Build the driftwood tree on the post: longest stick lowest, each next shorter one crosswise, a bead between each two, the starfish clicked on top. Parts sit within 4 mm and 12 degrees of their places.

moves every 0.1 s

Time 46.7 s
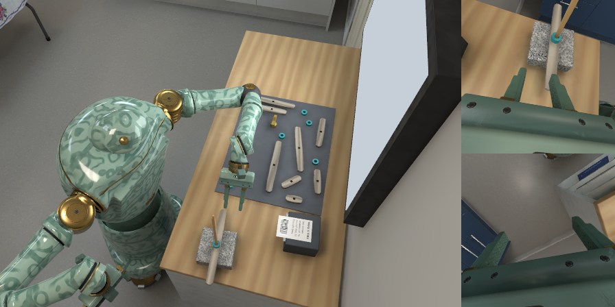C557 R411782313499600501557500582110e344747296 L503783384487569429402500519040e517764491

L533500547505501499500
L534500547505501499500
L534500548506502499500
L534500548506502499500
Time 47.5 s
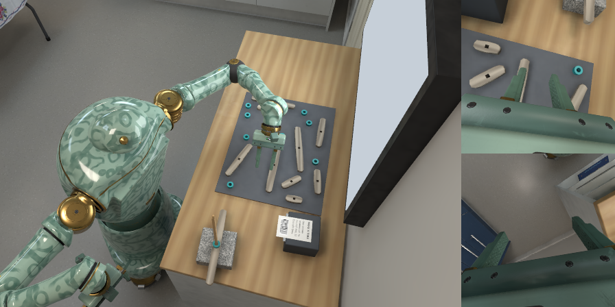C557 R411782313499600501557500582110e344747296 L531784425487579440402500522040e504757518

L531507544505502499500
L527514539504502499500
L518520527
L509521514502500500500
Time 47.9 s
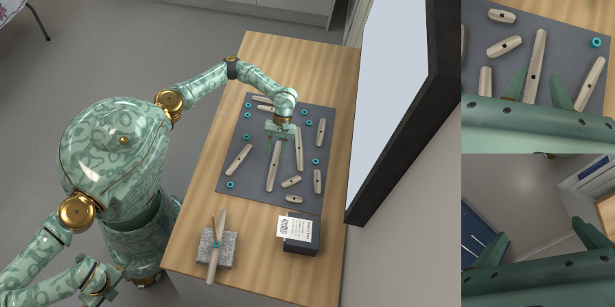C557 R411782313499600501557500582110e344747296 L541790438486581443403500524040e500757522

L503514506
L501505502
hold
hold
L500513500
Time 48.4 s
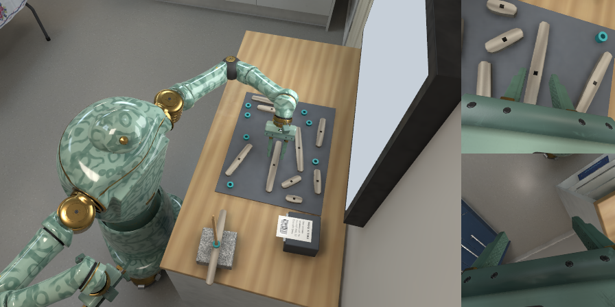C557 R411782313499600501557500582110e344747296 L541793439486582444403500524040e500758522

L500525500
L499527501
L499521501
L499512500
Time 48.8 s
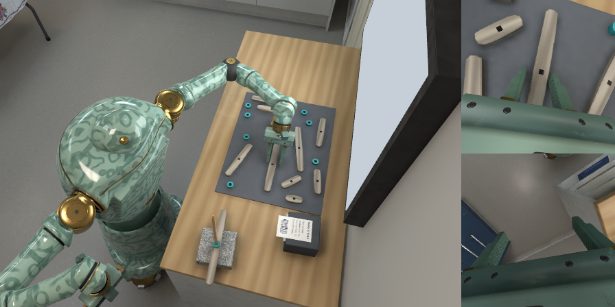C557 R411782313499600501557500582110e344747296 L541803439486582444403500524040e499760523

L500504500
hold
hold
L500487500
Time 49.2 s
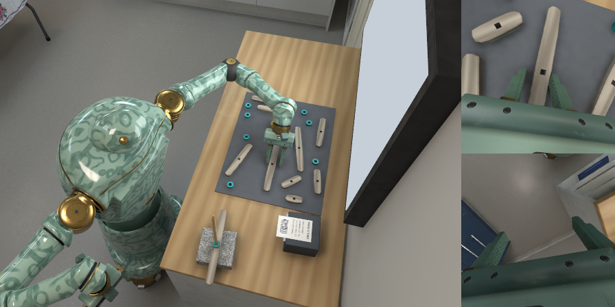C557 R411782313499600501557500582110e344747296 L542804439486582444403500524040e499760523

L500475500e501491500
L500472500
L500477500
L500486500
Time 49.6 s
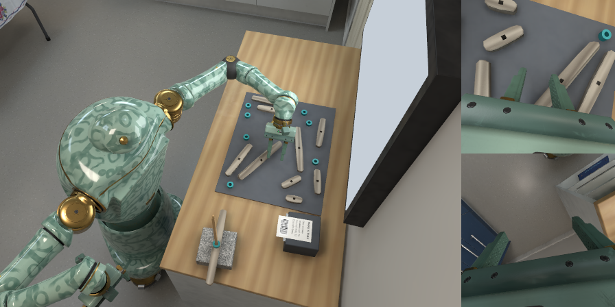C557 R411782313499600501557500582110e344747296 L542794439486582444403500524040e500757522

hold
hold
hold
L501487505
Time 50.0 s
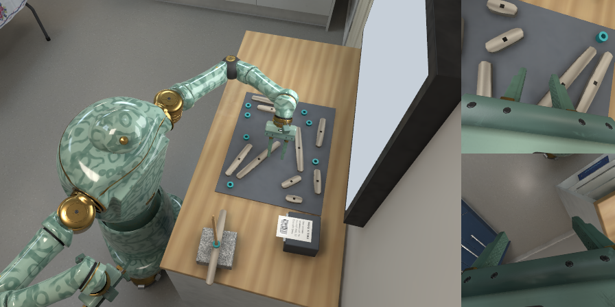C557 R411782313499600501557500582110e344747296 L542793439486582444403500524040e500757522

L502474510
L504462515
L505457517
L505456518
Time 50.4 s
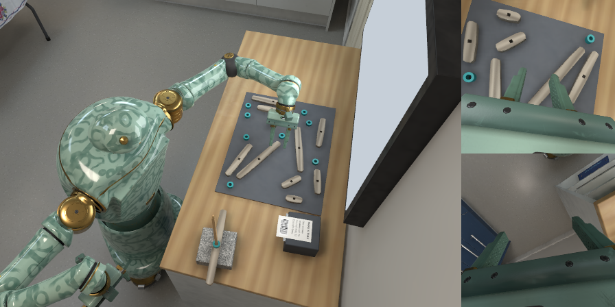C557 R411782313499600501557500582110e344747296 L543778445486582444403500524040e500754523

L504458516
L503466513
L502475509
L501487505
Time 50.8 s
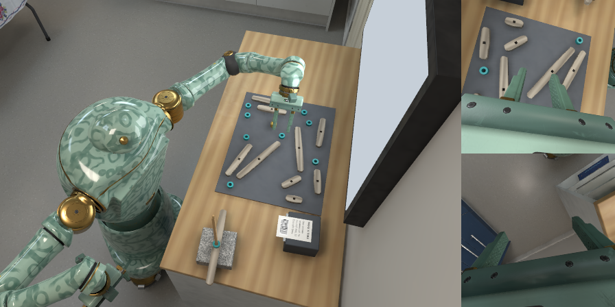C557 R411782313499600501557500582110e344747296 L545764451486582444403500524040e501750522

L500495502
hold
hold
L491511496499505500500
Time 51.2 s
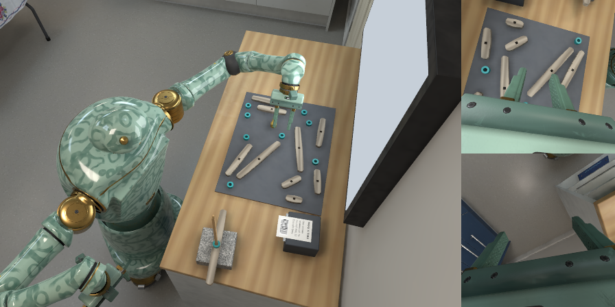C557 R411782313499600501557500582110e344747296 L545762451486582444403500524040e501750521

L482521492498510501500
L477526491497514501500
L476526490496517501500
L475527490496519502500
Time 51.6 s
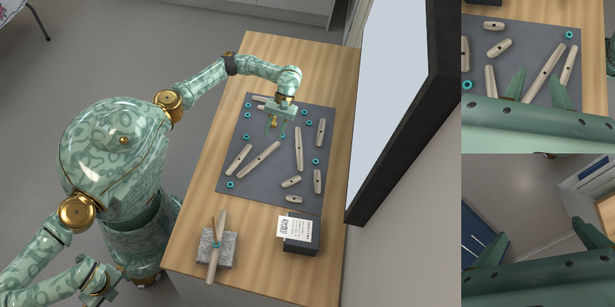C557 R411782313499600501557500582110e344747296 L536773447475580445409500542040e499753523

L476528490496519503500
L478530491496519503500
L482531493497518503500
L488529496498514502500
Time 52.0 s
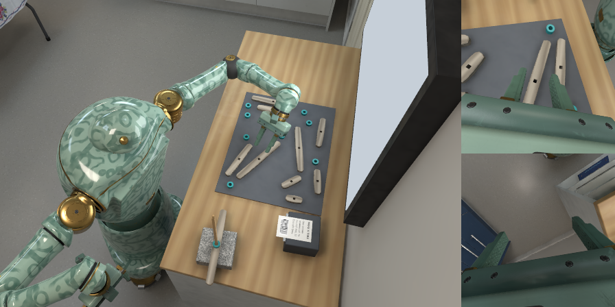C557 R411782313499600501557500582110e344747296 L527786443457575451425500566040e501757522

L494524499499509501500
L497514500499505500500
hold
hold
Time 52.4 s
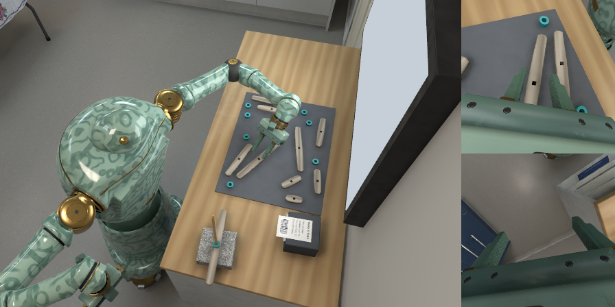C557 R411782313499600501557500582110e344747296 L525793443452574454431500572040e502759520

hold
L500513501
L501525501e500502500
L500527501
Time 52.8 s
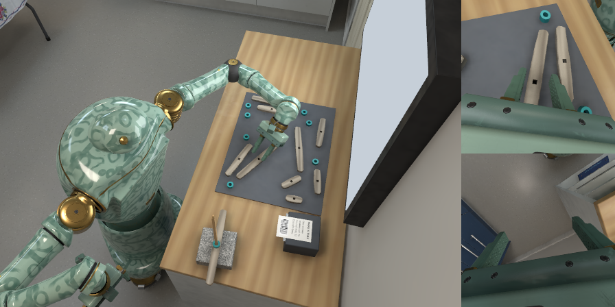C557 R411782313499600501557500582110e344747296 L526798443452574454431500572040e502759520

L500521501
L499512501500500500500
hold
hold
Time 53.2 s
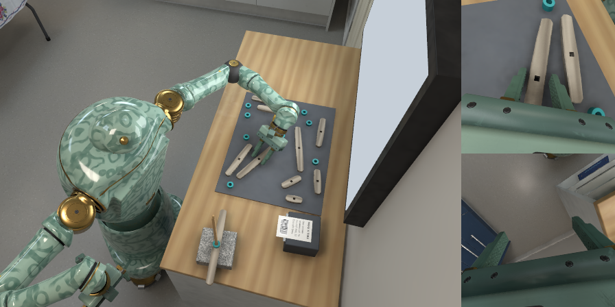C557 R411782313499600501557500582110e344747296 L526804443452574454431500572040e501760520

hold
L500499500500500500460
hold
hold
hold
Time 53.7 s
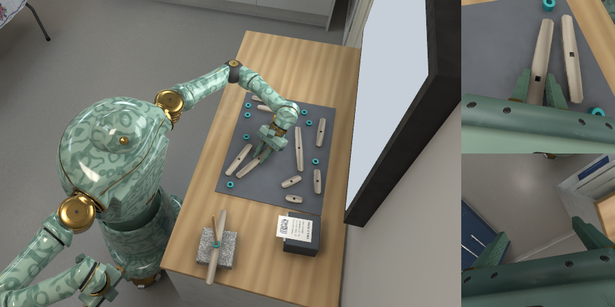C557 R411782313499600501557500582110e344747296 L526804443452574454431500572027e502760520

hold
hold
L499486498
L497472495500499500500
L494462487500495500500
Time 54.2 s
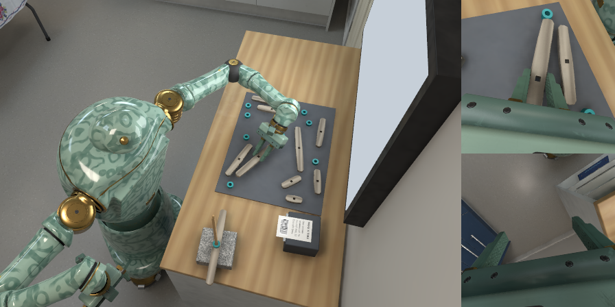C557 R411782313499600501557500582110e344747296 L525796441453575453430500571027e502759520

L492460480500489500500
L491465478500485500500
L491472479499482500500
L491478479499481500500
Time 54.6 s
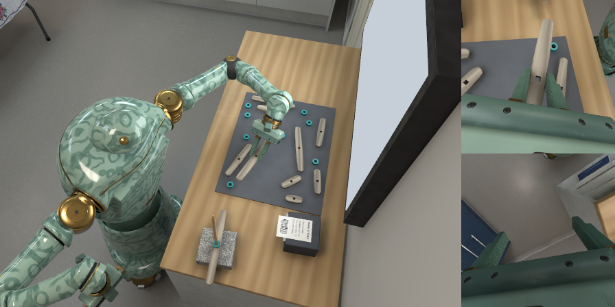C557 R411782313499600501557500582110e344747296 L521783432465575444415500553027e501756522

L491480478499481500500
L491480477500481500500
L491480477500481500500
L490481478499482500500
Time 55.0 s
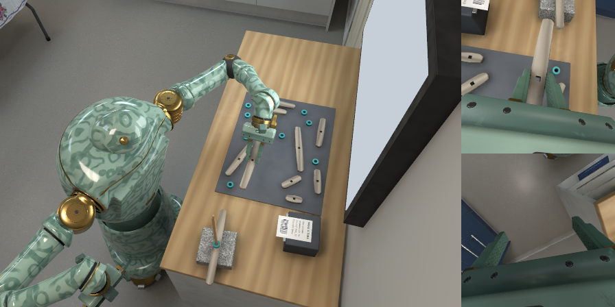C557 R411782313499600501557500582110e344747296 L517775423482575436404500528027e501755522

L491481478499482500500
L491480478500481500500
L491480478500481500500
L491481478500481500500e513490483
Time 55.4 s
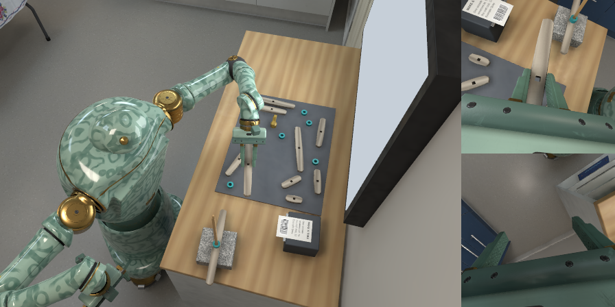C557 R411782313499600501557500582110e344747296 L514766413500575433400501501027e504753517

L491481478500481501500e515487479
L491481478500481500500
L491481479500481500500
L491480479499481500500
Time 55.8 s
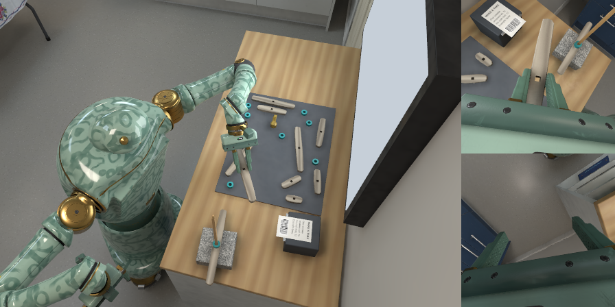C557 R411782313499600501557500582110e344747296 L510758404518575436404500473027e511747507

L490480479499481500500
L491481478500481500500
L491481478500481500500
L491480479500481499500
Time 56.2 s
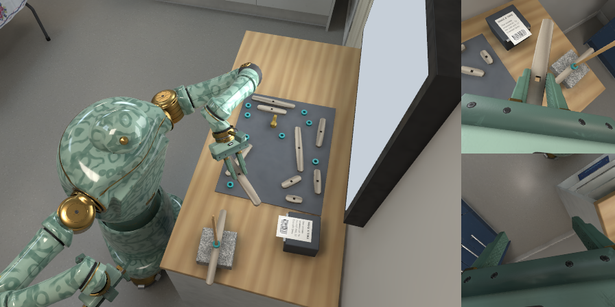C557 R411782313499600501557500582110e344747296 L506750394535574443415500447027e516736489

L490480480500482499500
L490481479500482500500
L491481479500481500500
L491481479500481500500
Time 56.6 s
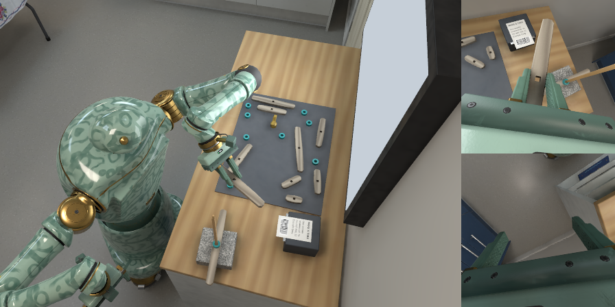C557 R411782313499600501557500582110e344747296 L502742385549575455433500426027e514721471

L490480479500482499500
L490480479500482499500
L490480480500482499500
L490481480499482500500
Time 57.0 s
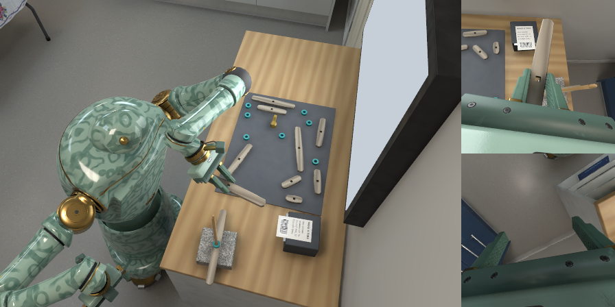C557 R411782313499600501557500582110e344747296 L498734376560574471455501411027e505708455

L490482478499481500500
L488482475500481499500
L486483470500483499500
L483489466499488499500
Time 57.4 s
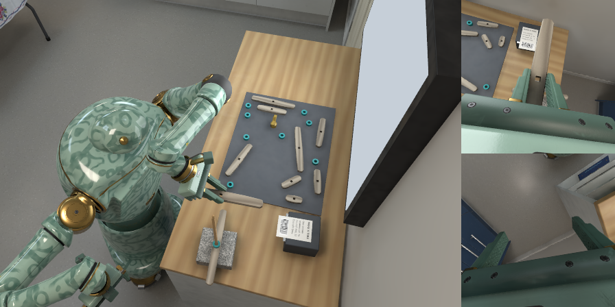C557 R411782313499600501557500582110e344747296 L492727365566574487481500402027e489699438

L483497465499494500500
L488506473499498500500
L493512484
L497509493
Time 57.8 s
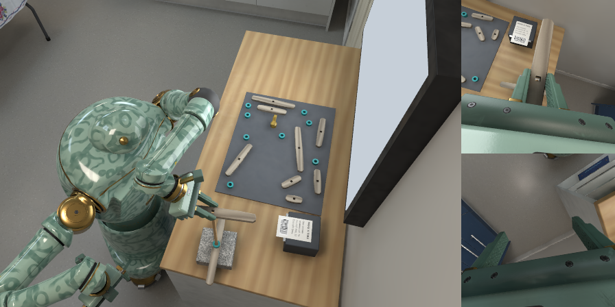C557 R411782313499600501557500582110e344747296 L488731355566574489484500401027e481700426

hold
hold
hold
L500503501
L499506500
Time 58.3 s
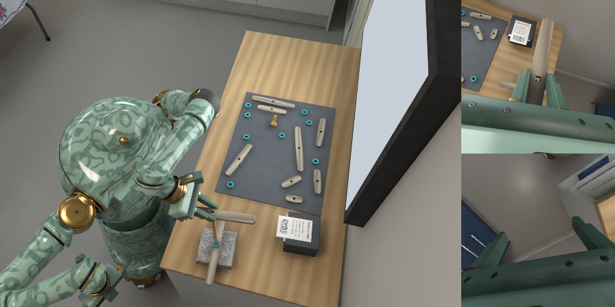C557 R411782313499600501557500582110e344747296 L487731354566574489484500401027e481701426

L499509500
L499510501
L500507501
hold
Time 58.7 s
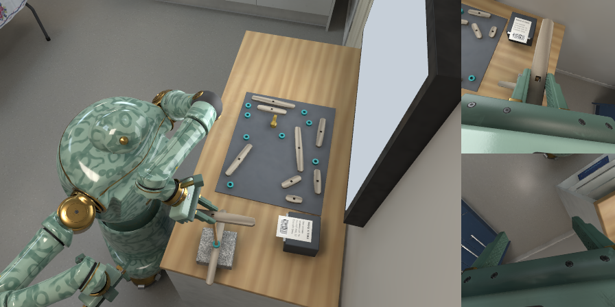C557 R411782313499600501557500582110e344747296 L487735354566574489484500401027e482702425

hold
hold
L500500501
hold
L500500501
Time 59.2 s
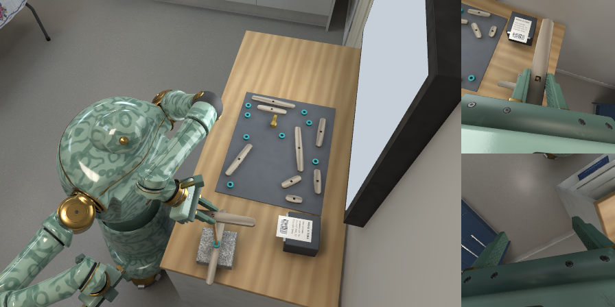C557 R411782313499600501557500582110e344747296 L488735354566574489484500401027e483703425

L500500501
L499501501
hold
L499501501
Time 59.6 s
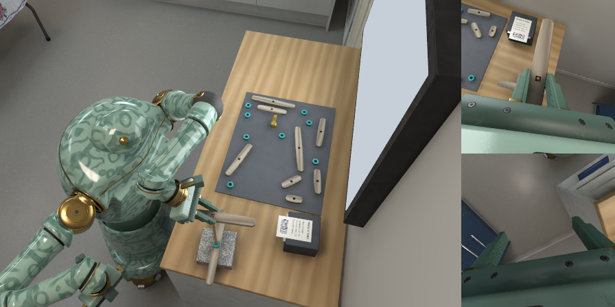C557 R411782313499600501557500582110e344747296 L487736354566574489484500401027e483703425

L500502501
hold
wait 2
L500500500
L500499500
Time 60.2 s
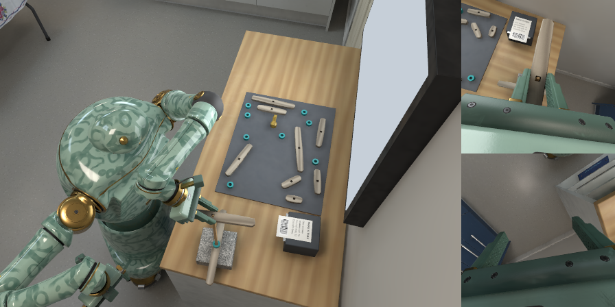C557 R411782313499600501557500582110e344747296 L487736354566574489484500401027e483703425

hold
hold
L500500501
hold
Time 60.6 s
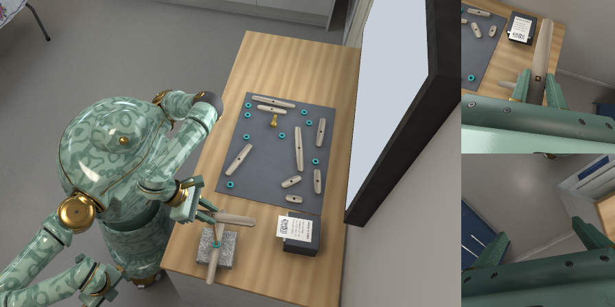C557 R411782313499600501557500582110e344747296 L488736354566574489484500401027e483703425

L500501500
L499502500
hold
hold
hold
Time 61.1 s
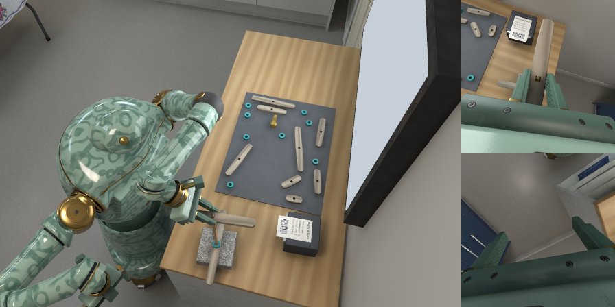C557 R411782313499600501557500582110e344747296 L488737354566574489484500401027e483703425

L500515501
L500531501
L500543500501500500500
L499548500e512520492
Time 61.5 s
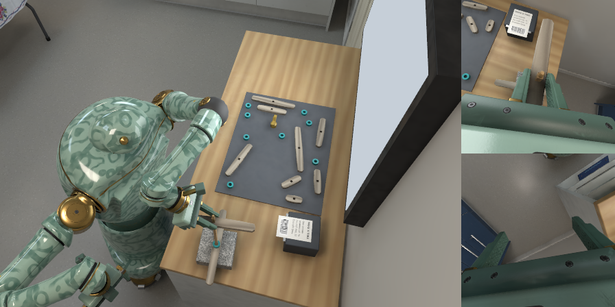C557 R411782313499600501557500582110e344747296 L488746354566574489484500401027e487708423

L499551501
L499551501
L499551501e508522491
L499550501
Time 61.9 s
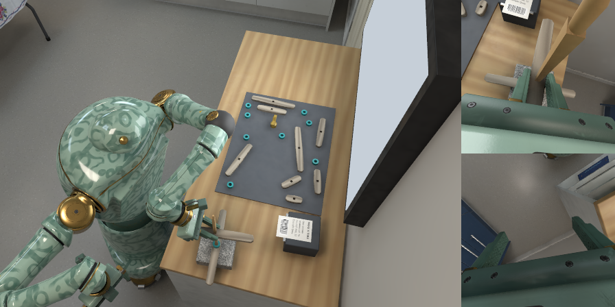C557 R412782313499600501557500582110e344747296 L488770354566574490484500401027e492718419

L498545501
L499539501
L499529501
L499519501
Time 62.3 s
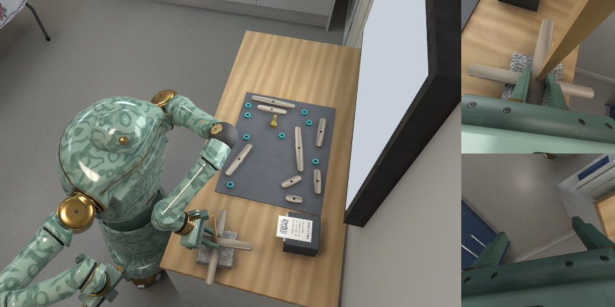C557 R411782313499600501557500582110e344747296 L488787354566574489484500401027e494727416

L499509501
hold
hold
L500499500500500500500
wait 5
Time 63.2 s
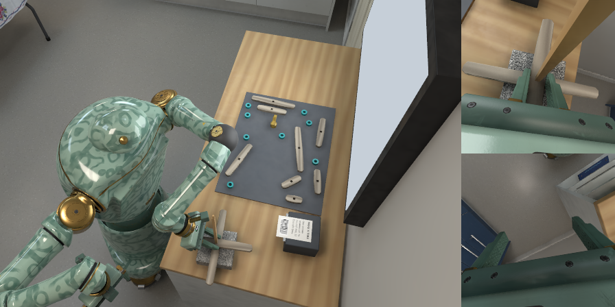C557 R411782313499600501557500582110e344747296 L488789354566574489484500401027e494729415

hold
hold
L500500501500500500513
hold
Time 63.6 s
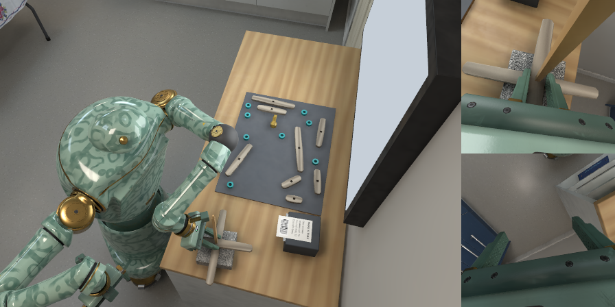C557 R411782313499600501557500582110e344747296 L488789354566574489484500401039e494729415

hold
L499499500
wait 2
L498498501
L488492503
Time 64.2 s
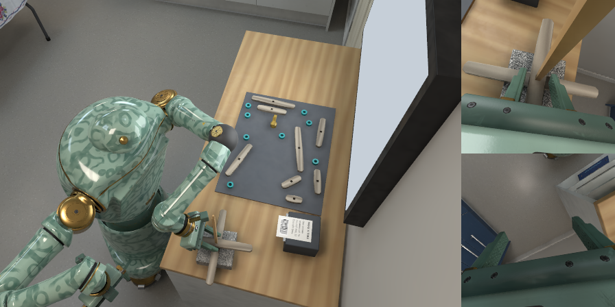C557 R411782313499600501557500582110e344747296 L487789354566574489484500401040e494729415

L479484506
L481477518
L492475530
L511479539
